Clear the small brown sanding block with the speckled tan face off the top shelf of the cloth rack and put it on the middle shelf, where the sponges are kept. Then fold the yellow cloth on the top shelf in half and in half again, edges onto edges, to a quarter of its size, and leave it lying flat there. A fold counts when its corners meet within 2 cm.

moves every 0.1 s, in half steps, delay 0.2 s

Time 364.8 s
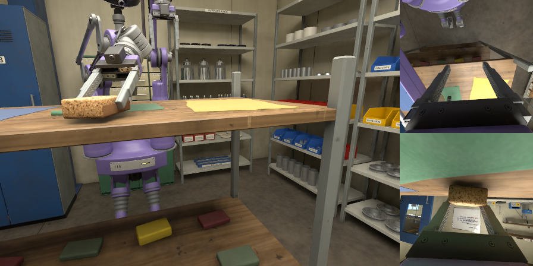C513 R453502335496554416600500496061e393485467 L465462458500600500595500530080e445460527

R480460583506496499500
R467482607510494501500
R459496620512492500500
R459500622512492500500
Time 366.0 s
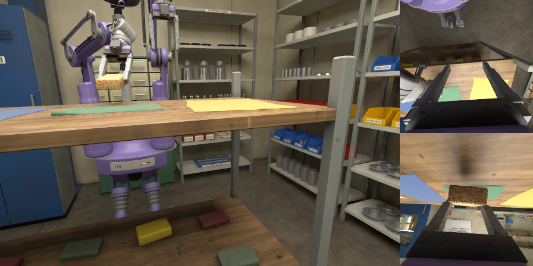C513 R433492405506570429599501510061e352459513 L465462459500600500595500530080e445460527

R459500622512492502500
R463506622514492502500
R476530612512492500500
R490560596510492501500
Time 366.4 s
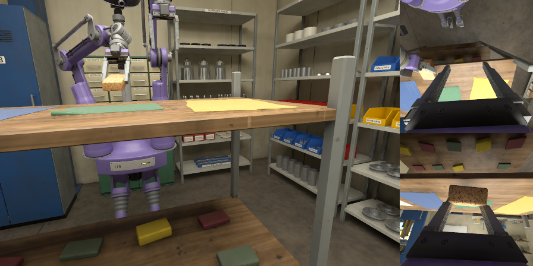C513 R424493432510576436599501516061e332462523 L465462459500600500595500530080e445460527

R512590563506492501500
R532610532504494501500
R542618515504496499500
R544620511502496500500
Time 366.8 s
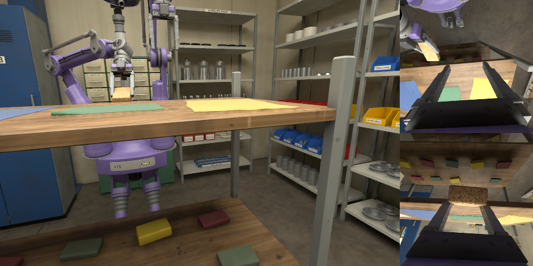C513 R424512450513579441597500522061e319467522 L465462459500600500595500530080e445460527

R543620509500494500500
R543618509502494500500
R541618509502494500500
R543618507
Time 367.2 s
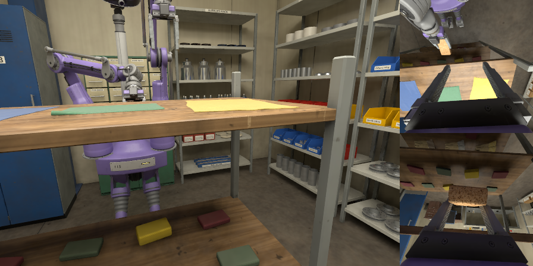C513 R433535451515579441597501525061e324465519 L465462459500600500595500530080e445460527

R544616500502496500500
R547612492502496500500
R552606479502496500500
R556600467
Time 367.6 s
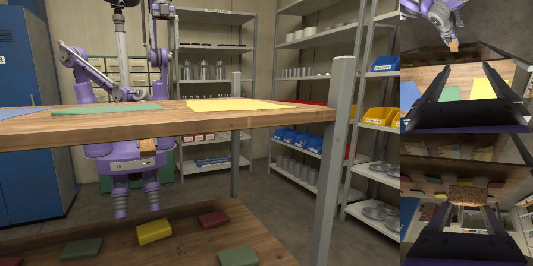C513 R442561452517579442596500528061e345460511 L465462459500600500595500530080e445460527

R559592454
R560584448
R561580444
R563580442
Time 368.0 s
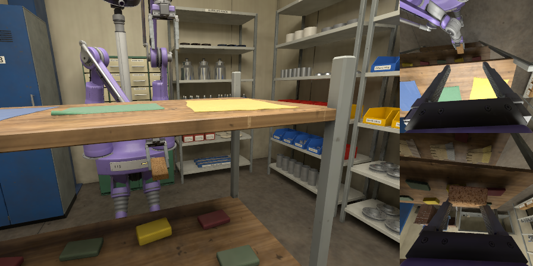C513 R457585442518580442595500530061e383465497 L465462459500600500595500530080e445460527

R563580440
R561580442
R554578447
R547576454
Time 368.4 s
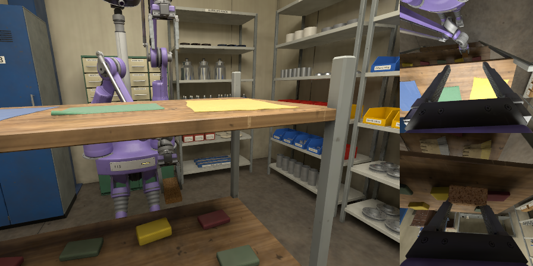C513 R470603429518580443595500530061e403480486 L465462459500600500595500530080e445460527

R530566468
R514554482
R503538494
R502528498
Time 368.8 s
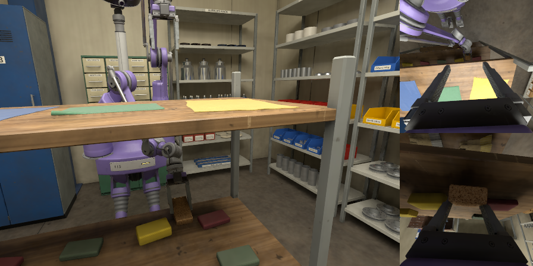C513 R477617421518579442595500530062e414493480 L465462459500600500595500530080e445460527

R500516498
hold
hold
R503500490464500488510
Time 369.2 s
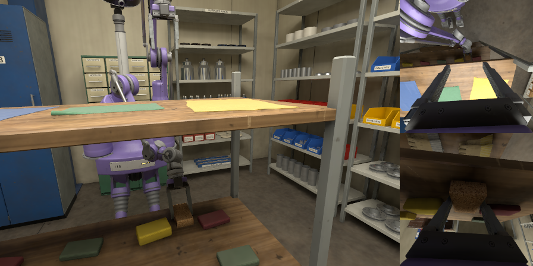C513 R477620421518579442595500530062e415495479 L465462459500600500595500530080e445460527

R504492485435500478512
R505488493452500484500
R502484500481500494500
R495472511
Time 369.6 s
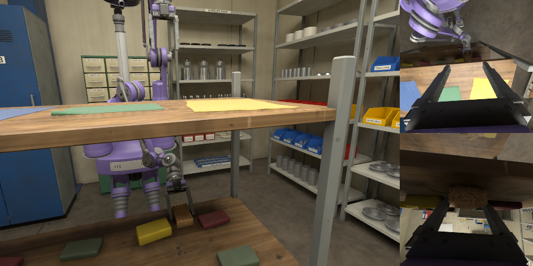C513 R478619419525556421595500530073e422505480 L465462459500600500595500530080e445461527

R491456523
R492448529
R493452527
R496470515
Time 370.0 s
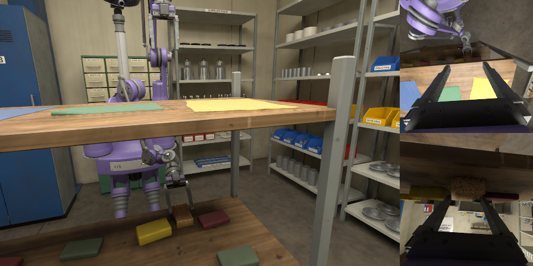C513 R477610423525554420595500530073e420498484 L465462459500600500595500530080e445460527

R497490504
hold
hold
R484472514506500501500
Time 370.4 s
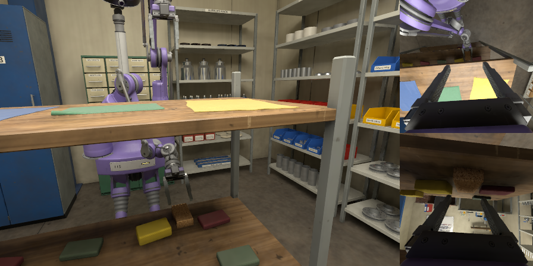C513 R476607425525554420595500530073e418494485 L465462459500600500595500530080e445460527

R464444531513500504500
R449424543515500506500
R442414548517500506500
R440408548519500504500
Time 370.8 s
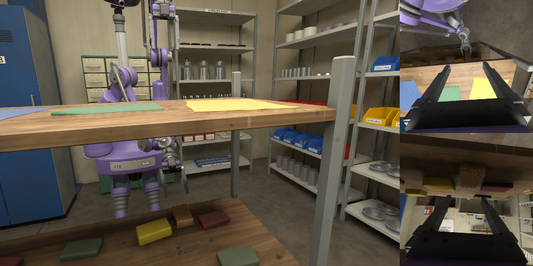C513 R471598430524560423596500530073e412486488 L465462459500600500595500530080e445460527

R440408548517500506500
R442410550517500506500
R444408549517500506497
R449400545515498504500
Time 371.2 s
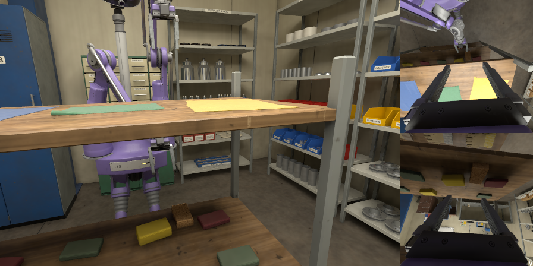C513 R456576442521572434595500530073e377463501 L465462459500600500595500530080e445460527

R458392538513496504494
R471384528510494503500
R486378520506492503494
R499374510502490502500
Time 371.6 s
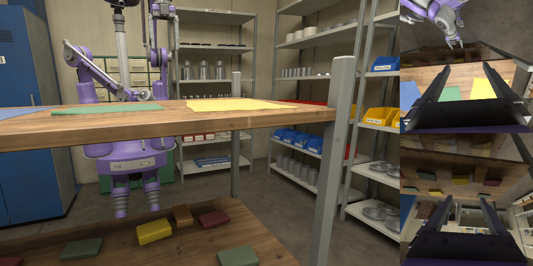C513 R447552451520579442595500532067e345460511 L465462459500600500595500530080e445460527

R509370505500488500494 L508502497498500500493
R512368502500488500500 L537516487492498497500
R512368502500488500495 L567532475483498494484
R512368502500488500500 L592542466479496491500
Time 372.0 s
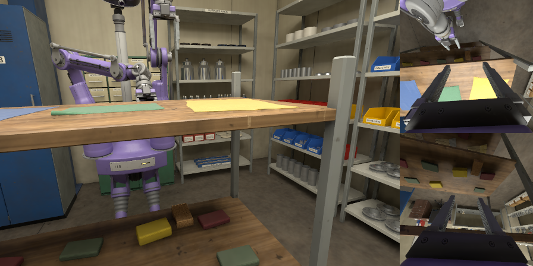C513 R447524453523581446592500540055e333462515 L468463457501600497595500531077e445460529

R516370500500488500493 L606546462476496489491
R536382485500488500500 L608548460474496489500
R563402470500488500494 L608548458472496489491
R587444453498490500500 L610548458472496489500
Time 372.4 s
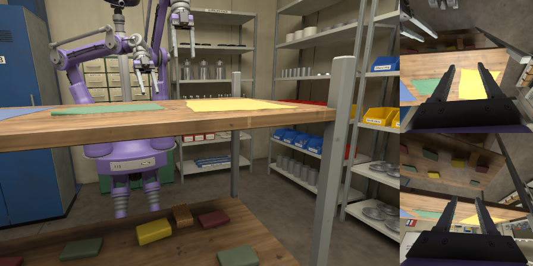C513 R450497453528582450588500548043e335461514 L490473450507598480594500533055e441459536

R605484438498492500496 L612548460474496489491
R611504434500492498500 L610548460474496489500
R607512434500492498496 L608548460474496489492
R601518435500494500500 L602548459475496491500
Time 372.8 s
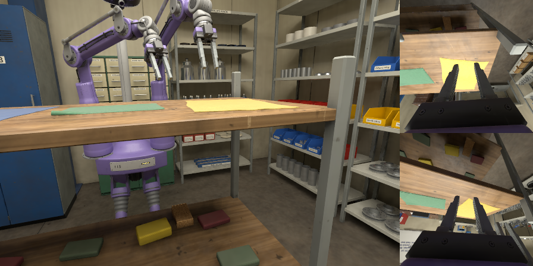C513 R471490441531582452584500554033e357459507 L514484441515591461593500536037e440459536

R591524436500494500500 L591550458479496491500
R565534441 L563552458485496494500
R536538451498498498500 L533548461492498497500
R513524472 L511528476
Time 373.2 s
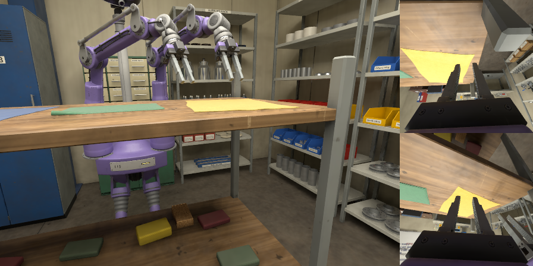C513 R490496427532582454582500558029e378463499 L533496431521583448592500538029e444460532

hold
hold
hold
R503516479500498500500 L500514486
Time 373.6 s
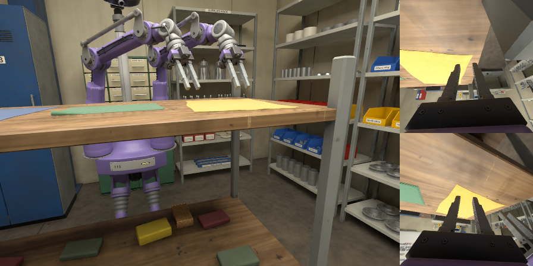C513 R492499424533582453581500558029e379464498 L535499428522582447592500539029e446460531

R503530459 L501528474500498500500
R504534455502498500500 L500534470
R504532465500498500500 L499532476500498500500
R502528482500498500500 L500528488
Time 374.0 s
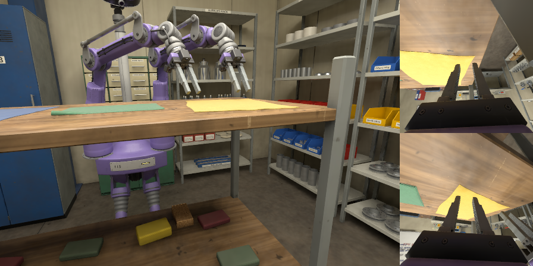C513 R492504417534582454581500559029e381465496 L535504424522582447592500539029e447460530

R499520496500500500490 L500520498500500500490
R500512502500500500500 L498512500
R502508502500500500490 L498508498500500500490
R506508501500500502490 L498508496502500500490
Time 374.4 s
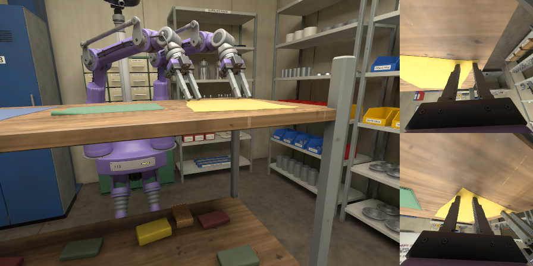C513 R492508415535581454580500560020e381465495 L534508423523582447592500540028e447460529

R508508503502500502491 L495508495502500500490
R508508503502500502495 L495508495500500502491
R508508503502500502495 L495508495500500502495
R510508503 L497508494502500500495
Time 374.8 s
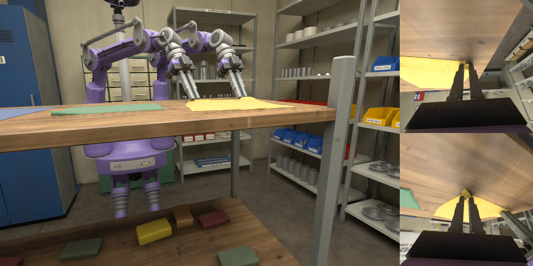C513 R493508416535581454580500560004e382466495 L533508422523582447592500540010e447460530

R510508503 L497508494
L497508494
R508508501 L499508494
L499508494
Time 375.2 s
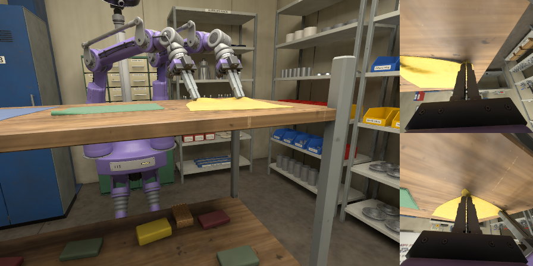C513 R494508417534582454580500560002e383466495 L532508422524582447592500540002e446460530

hold
L501508496500500502500
hold
hold
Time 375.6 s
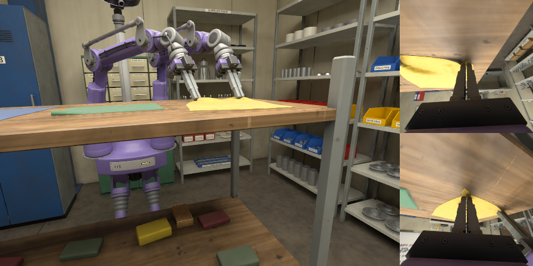C513 R495508417534582454580500560002e383466495 L531508421524582447592500540002e446460530

R502484500 L500484498
R499460504500500500500 L496460502
R485440524498496498500 L483438524498502500500
R465430545494492499500 L466430551494504499500
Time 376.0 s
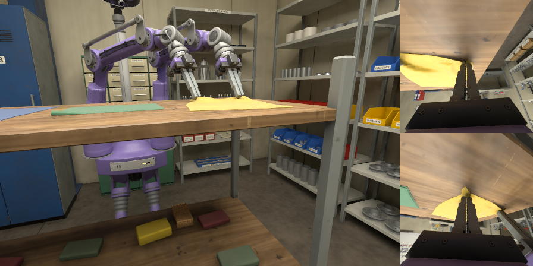C513 R495504417534582454580500560002e383466495 L531504421523582447592500540002e446460530

R453428556492490499500 L454426568494504497500
R451430559492488499500 L451430573494504497500
R453434558494488499500 L451432573492504497500
R455434558494488497500 L453432571492506497500
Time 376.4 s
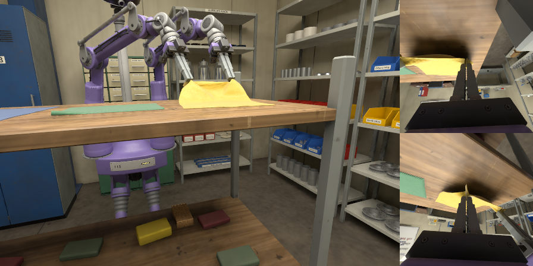C513 R486488428538579452576503565002e372462501 L522488435523579443593500537002e436459540

R453428556492488497500 L454428568492506497500
R454420554490488497500 L458422564490504497500
R465408545486492498500 L468412550487504496500
R478398533483494496500 L478402537485506494500
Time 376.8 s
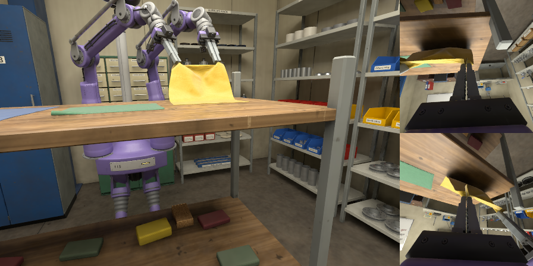C513 R476472441544575451569506572002e360459506 L512472450522574437594501534002e424460548

R489392522483496494500 L487394524483506494500
R490396519483498494500 L490394519485506494500
R483422538496498499500 L483422540496510497500
R477460557511498505500 L475462560510510501500
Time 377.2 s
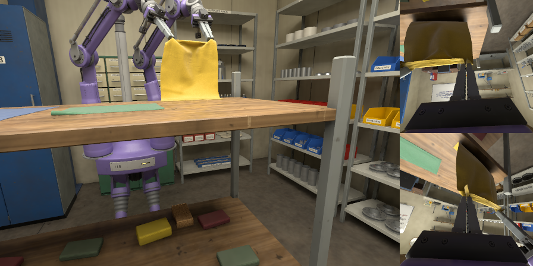C513 R472449447548567444567513573002e363460506 L508449457523566428595500530002e423460544

R483516544523500507500 L483516544523500507500
R498560514532502510500 L498560514532490512500
R512568468525504509500 L516568470528482511500
R526556432515506504500 L530556434515478506500
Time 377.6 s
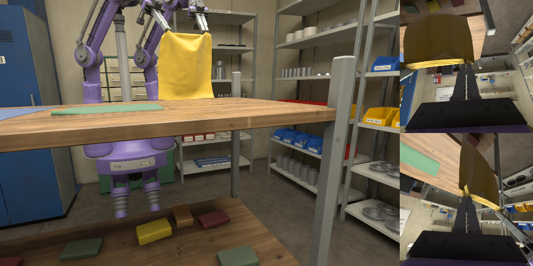C513 R468450456545577455567505574002e367460505 L504450466519576438596500529002e426460542

R531542413504504501500 L533542413502480502500
R531530407496504499500 L533530407496482501500
R528526406494504497500 L530526405494482499500
R530528403494504499500 L530528405494484499500
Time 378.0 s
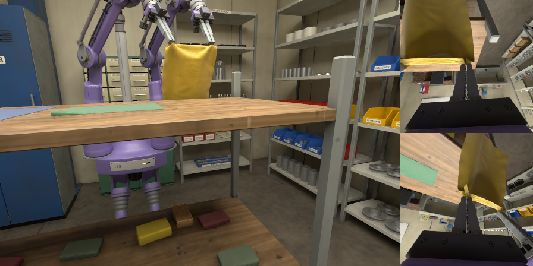C513 R474459441542580458569502573002e372461502 L510459451525580446591501542002e432459542

R530532403494502499500 L531534407494490499500
R531540407494500499500 L531540409494494499500
R527544412494500497500 L527544412494496497500
R525546414494500497500 L527546414494496499500
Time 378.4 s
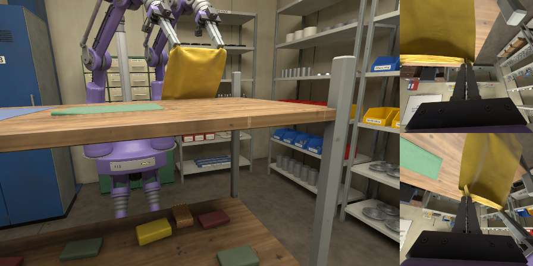C513 R481467418543578454570504571002e382466494 L518467428531577445586502551002e442459534

R525548414494500499500 L527548414494496499500
R526550422 L524550422
R510554470504500501500 L510554470502498502500
R491556525510500503500 L493556527510498503500
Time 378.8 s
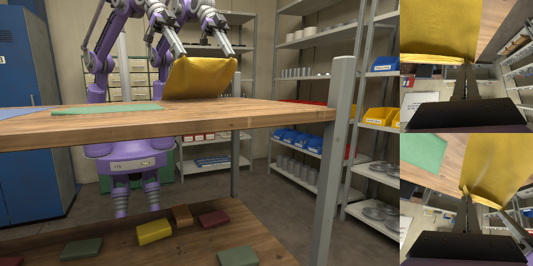C513 R486476401544575451570506571002e386469489 L523477411533575443585503553002e447460528

R476550566513500504500 L478550565515500504500
R473544576515500504500 L473544576515500504500
R479544569511500505500 L479542569510500503500
R482542561 L482542561
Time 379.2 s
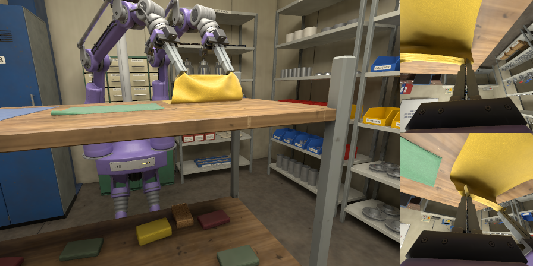C513 R484488407542580457570502571002e381466492 L521488417532580449584501554002e445460530

R483536557 L483538557502500502500
R482530551 L484532550
R490518530 L492518529
hold
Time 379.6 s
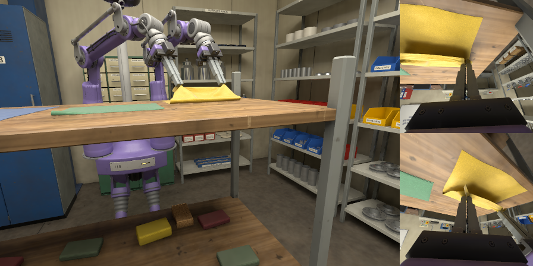C513 R480497420541581459570500571002e370461500 L517497430531582451584500554002e437459542

R501502496 L502502498
hold
hold
hold
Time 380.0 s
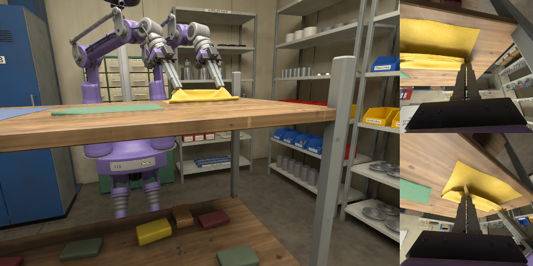C513 R480499422541582459570500571002e367461502 L516499433531582452584500554002e434459545

R500500500
hold
hold
R488512516500496500500 L488512516500496500500
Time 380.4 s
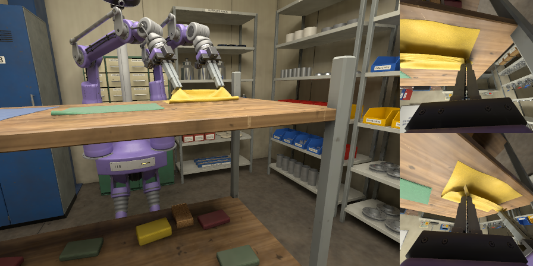C513 R479498423541582459570500571002e367461502 L516499433531582452584500554002e435459545

R475526529500492500500 L478526531500490500500
R470530534500490500500 L471530540500488500500
R474530530502490500500 L474530536500490500500
R484528518 L487528522500494500500
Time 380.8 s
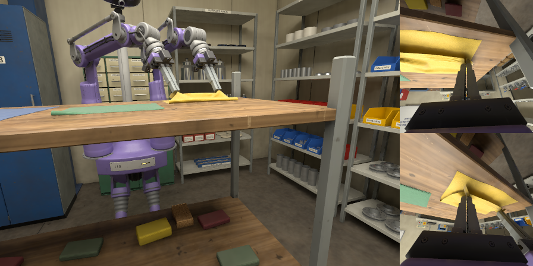C513 R476502427543582461567500574002e363460505 L513502437533582453582500558002e432459548

R495524505500496502509 L497524506500498500509
R498516498 L502514502
R496506497500500500520 L504506503502500500520
R495504493 L507504505
